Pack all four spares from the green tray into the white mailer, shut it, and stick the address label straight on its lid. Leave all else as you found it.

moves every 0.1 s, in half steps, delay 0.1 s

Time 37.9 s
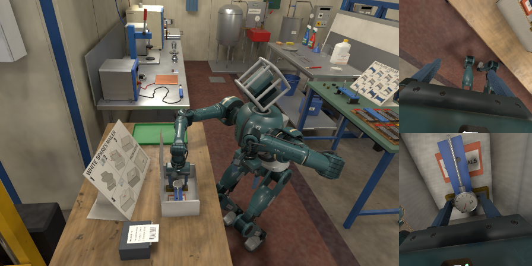C533 R482719470500600500401500490064e486666545 L555683447500600499442500581110e626641424

hold
hold
R500464500 L482496497501520511460
R499426502 L465494493505542522460
R503394511498498499500 L451490491506560533460
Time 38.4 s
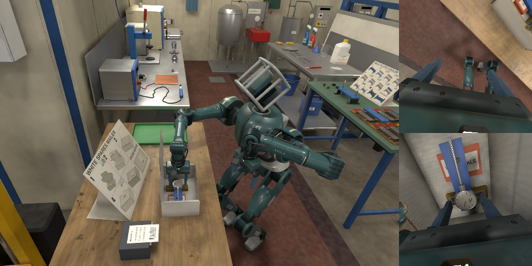C533 R482714470500600500401500490064e486664545 L552682446495600501450497587104e626642424

R506380526495496497500 L440488491506572539460
R510378548491492496500 L434484491505578543460e504526491
R515386568489488495500 L436484491507578543460e500524492
R506396580485484494500 L437484494507578543460
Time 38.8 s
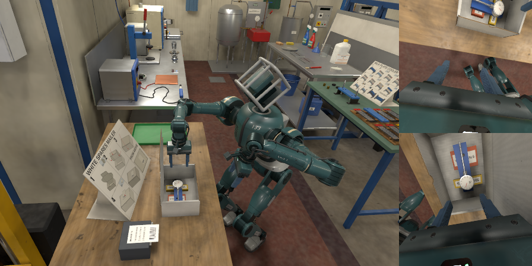C533 R484689478502600495401501485064e485653552 L540679445471594515503485599068e627647422

R490402584484482492464 L440484492507580543465
R465414588480478491500 L441482495505580543500
R442428586476474490500 L445482496505576543500
R421444587474472489500 L455486497505562535500
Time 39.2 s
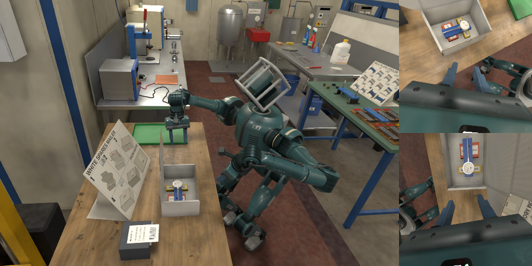C533 R478668498510597479405503468045e478648576 L526675443459580544566492575028e620654419

R412454582474470489500 L468492496504546526500e463508499
R408458581474470489500 L482496499500526515500
R409458577474472489500e500502541
R425466565479478492500e505488528 L500498500
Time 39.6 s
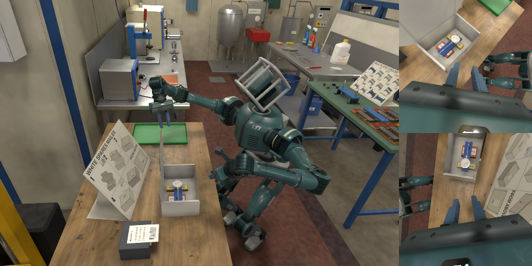C533 R461659514523591466414503450028e476651587 L521674443461575554581500558029e615656419

R446474548485484496500e506484516
R473486526492490498500
hold
hold
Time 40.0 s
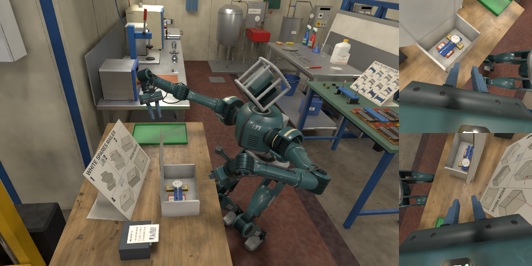C533 R451655523530586460419500441028e477649591 L521674443461575554581500559029e615655419

R501500498
hold
B500502498
B501506495
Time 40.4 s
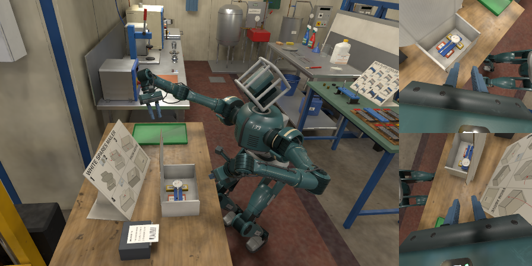C533 R451655523530587460419500441028e477649591 L521674443461575554581500559029e615655419

B502510492
B503513489
B503516486
B504520482
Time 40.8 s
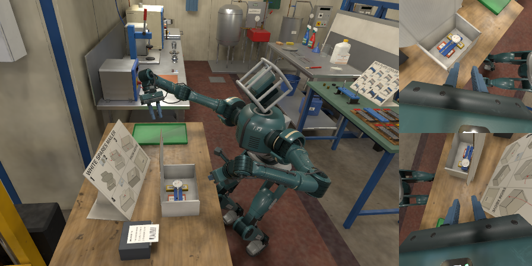C533 R453655522528587459418500443028e480649590 L520674441462575555583500556029e614655415

B505524479
B506527477
B506529475
B507532472
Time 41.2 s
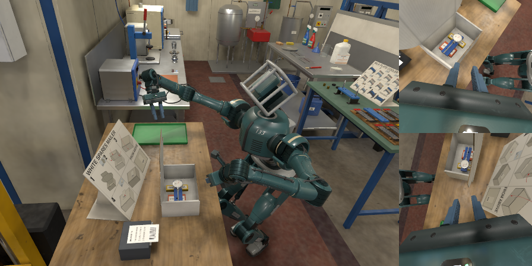C533 R456655521525587457414500449028e488649587 L517674435467575557586500550029e608655402

B507534470
B508536469
B508537468
B509538466
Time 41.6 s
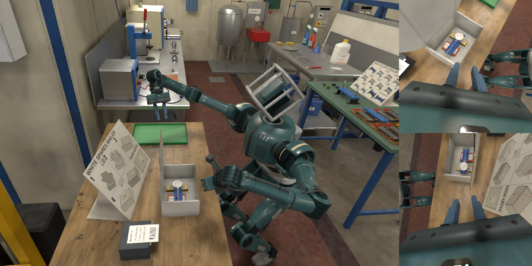C533 R459655520522587455410500456028e496649584 L514674429471575560590500543029e603655391

B509538465
B509539465
B509539466
B508539467
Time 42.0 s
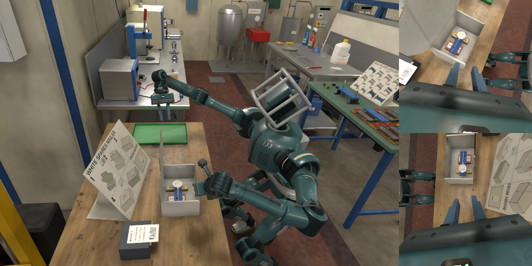C533 R464655518517587453406500467028e509649576 L508674422478575563595500532029e590655372

B508538467
B508536468
B508535469
B507533471
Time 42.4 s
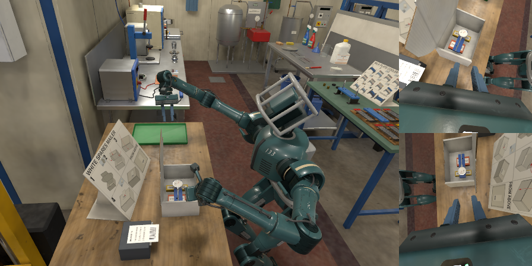C533 R468655516512587452403500475028e516649571 L503674416484575564597500524029e582655361

R500500500 B507531473
B506528475
B506525478
B505522481
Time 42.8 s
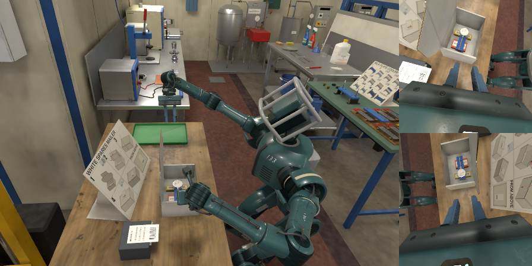C533 R470655514509587451401500483028e523649565 L498674412489575566599500517029e572655350

B504519483
B503516486
B502512490
B501508493
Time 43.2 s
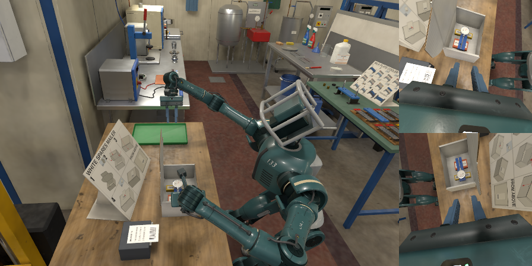C533 R472655513506587451401500488028e528649560 L494674409492575566599500512029e565655343

hold
hold
hold
hold
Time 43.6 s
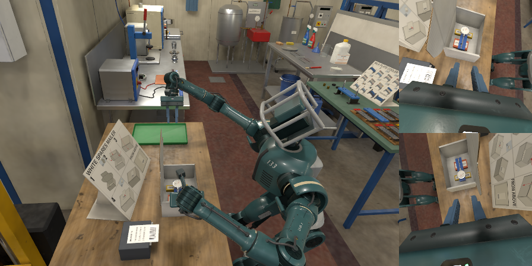C533 R472655513506587451401500488028e529649560 L494674409492575566599500511029e564655342

R498502499 L496498499
R487516499 L477488498
R473534499 L450478497
R456552497501502502500 L420484496501500502500
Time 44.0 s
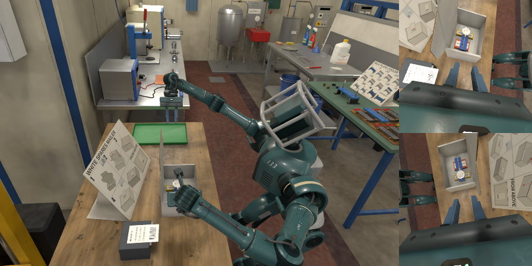C533 R470658513506587450401500488028e528650559 L489671409492575566599500511029e560654345

R450560497 L405500494
R458552497 L418516495e446498554
R468536498 L443520496501500502500e461502539
R485518500499502502500 L470514497e481500522
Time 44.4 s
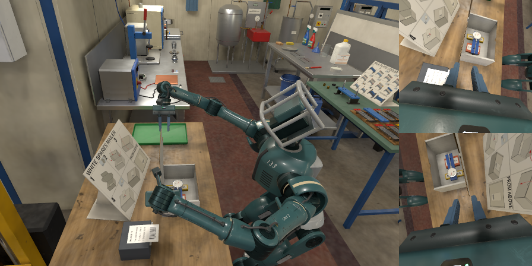C533 R461668512505587451401500489028e525653556 L473672408492575566599501511029e550653355

R496506499 Le493504506
hold
hold
R499516490 L496514509
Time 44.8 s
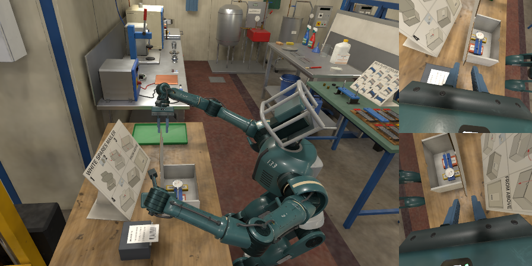C533 R460669512504587450401499490028e524654555 L471673407491574566599502511029e547654357

R501534479499500498500 L494526522499500498500
R501546473 L492536531
R503548472 L494536533
R503546472 L496534530e497508503
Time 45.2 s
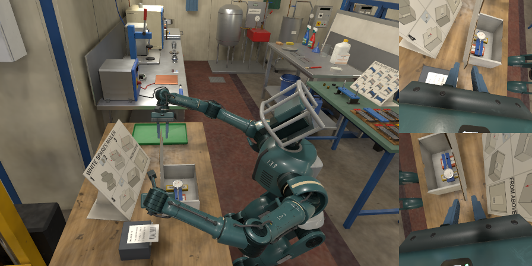C533 R460677507505587450401500490028e524657556 L470679412492575566599501511029e546656358

R504542476500500500472 L497530528500500500472
R502530483 L497522519
R501520489 L499514513
R500510494 L500506506
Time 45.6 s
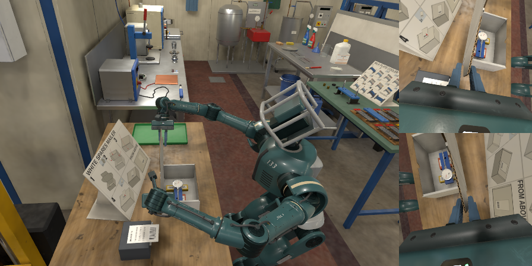C533 R461684503504587450401499490009e524662557 L469685417492575566599501511015e545658359

hold
hold
hold
hold
R504502499500510500500 L504500501500490500500
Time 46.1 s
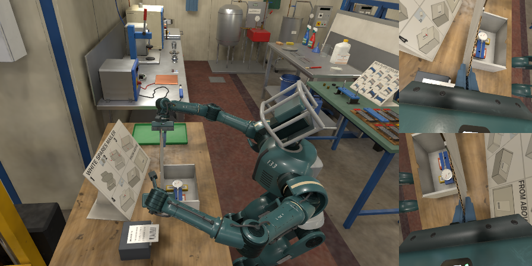C533 R461685503504587450400499490002e524662557 L469685418492575566599501511002e545658359

R510502499500520500500 L509500502500478500500
R518504497500532500500 L516500504500466500500
R524504496500542500500 L520500507500458500500
R529504492499554498500 L523502510500446500500e551472460
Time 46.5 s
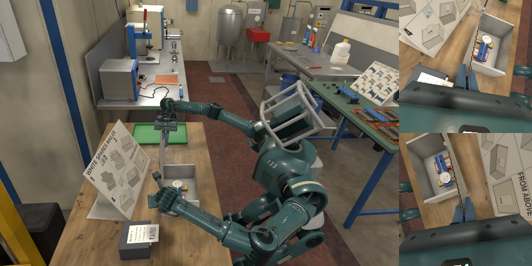C533 R464685503493587450401499512002e529664565 L472685419477574563594502533002e552658351

R532504489499562498500 L526500514499438498500
R535504485499564498500 L526500520499434498500
R532504481499564498500 L525500522499434498500
R529504478499564498500e516478512 L521500525499436498500
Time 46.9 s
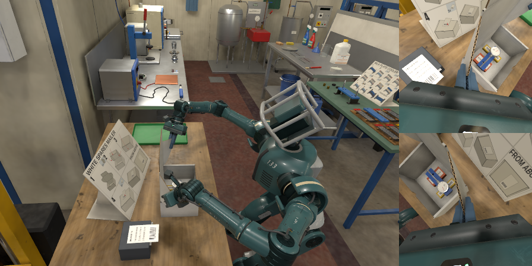C533 R470685501473586457414499551002e535663573 L478685422453573549573501568002e560652346

R527504476499562498500e504476499 L518498528499436498500
R524504475499562498500 L514498531500438500500
R522506474498560501500 L513500532501438502500
R520508472499558502500 L511502532501442504500
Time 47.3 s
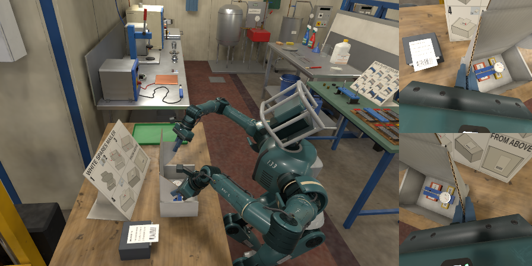C533 R476685495454585475452499587002e535658572 L482685428434572520530501595002e559637354

R518510473497556505500 L509504533502444508500e460454575
R516512475496550509500 L508506529503450512500e462462576
R515516477495544512500 L509508527502456516500
R514518482494534516500 L510510522503464518500
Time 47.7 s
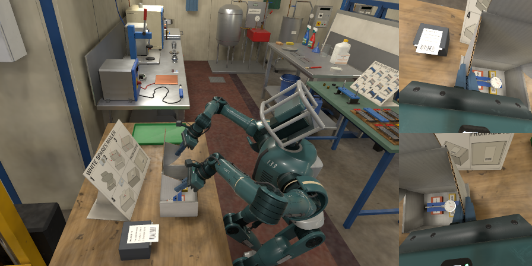C533 R479686490442581491484499599002e532655567 L484687433426567497496501600002e553630366

R515520486494526518500 L509512518501472520500
R514522492495516520500 L509514512502484522500
R514524496495508522500 L512518507500492525500
R514526498496504524500 L512518505498496525500
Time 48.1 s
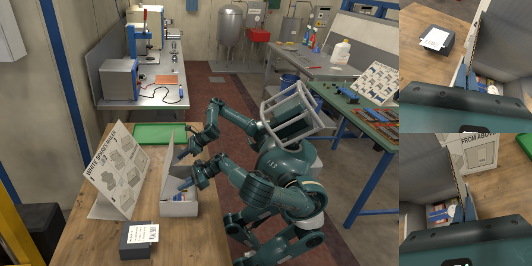C533 R482689488428570498501503600002e529655563 L486690436417554484479497598002e547629377

R513526501496500524500 L511520503496500526500e481508532
R511526503499496521500 L511520501494504524500
R509524504501492518500e507512513 L510518497493508520500
R508520506504488514500e513508517 L507514494490514515500
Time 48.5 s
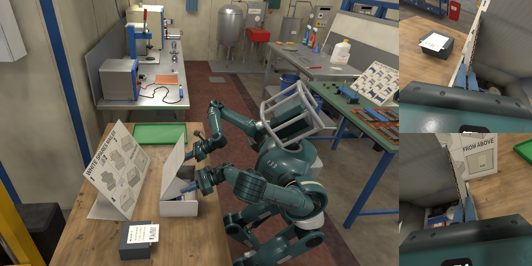C533 R484693488415552497499504600002e529660565 L489694436407534484481495598002e542631384

R506516507506486509500e515510525 L504510493488518509500
R503510505504488501500 L503506495491514504500
R502508501501494498500
R502506499
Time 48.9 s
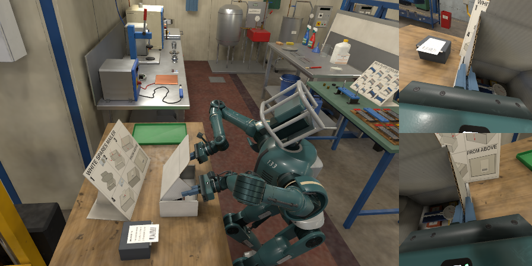C533 R485695490412547493492500600002e531661568 L490695435405529491490499600002e543632382

hold
R502506499499498496520
hold
R500500500
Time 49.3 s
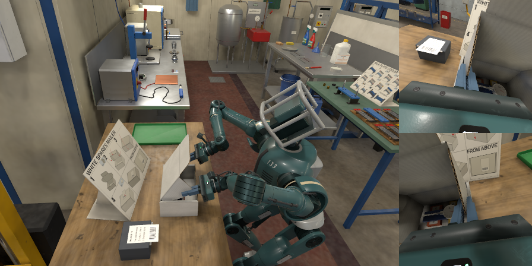C533 R485696489413548492491501600017e531662569 L490696435405530492491499600002e543632382

hold
R502496501501500498500
R524486504501500489500
R549472506502500477500
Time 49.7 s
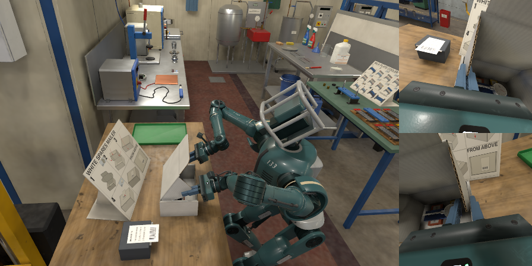C533 R486695490414550492491501600022e532661569 L490696435405530492491500600002e543632381

R566462505503500464500
R569454504506500459531
R557438489516488467500
R539420467525474479500
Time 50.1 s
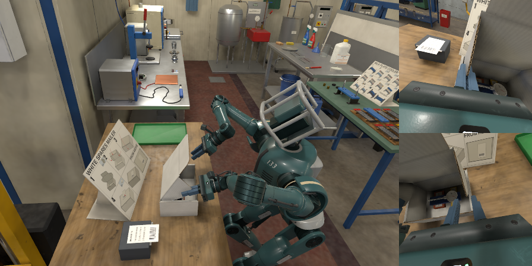C533 R500684490430571493488498599037e534651568 L490696435405530492491500600002e543632381

R521402447535460491500e490426445
R512392437541452498500e491422434
R505388433544446501500e495426427
R497390433546444500500
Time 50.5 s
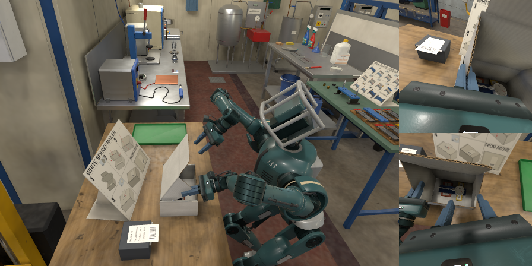C533 R504662477436576492456472585053e532635555 L490696435405530492491500600002e543632381

R480404439550438501500
R461424446554432502500
R437450459554430502500
R423472468554432502500
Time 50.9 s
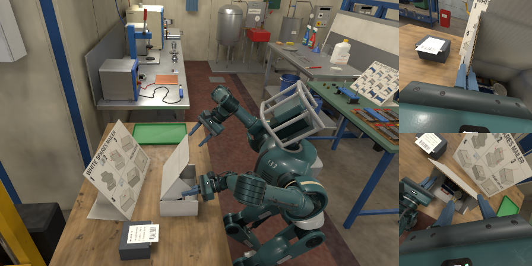C533 R499646466440579492428449547053e531628543 L490696435405530492491500600002e543632381

R424492477550438501500
R435508482541446498500
R471536491526466487500
R504562499512486474500
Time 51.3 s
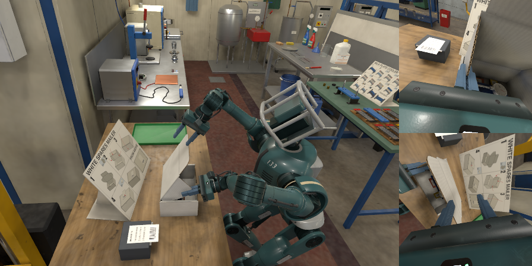C533 R485646462445583495417444496053e528629533 L490696435405530492491500600002e543632381

R523574502504498468500
R528578503502500468500
R521582503504502468500
R507586502504502468500
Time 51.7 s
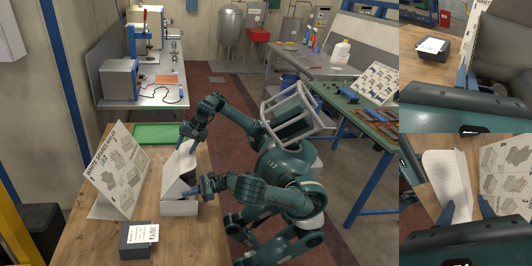C533 R490660462465593496407464491053e524634533 L490696435405529492491500600002e543632381

R490582501504500474500
R477576500502500483500
R465562499500502500500
R458548497499500513500
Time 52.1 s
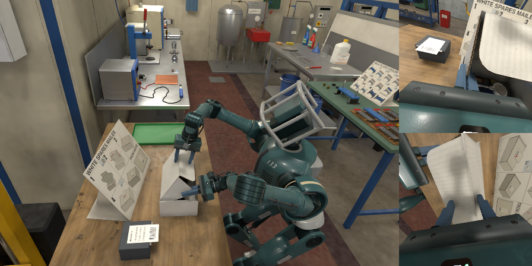C533 R487676462481598498402481491053e520643531 L490696435405530491491500600002e543632381

R475526498499500513500
R501504502
R515492502
R517488502
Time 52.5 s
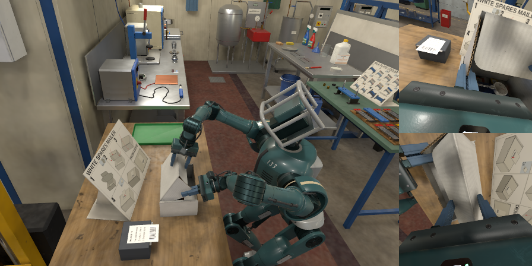C533 R484679461475597498404475491054e519646532 L490696435405530491491500600002e543632382

R511492501
hold
hold
hold
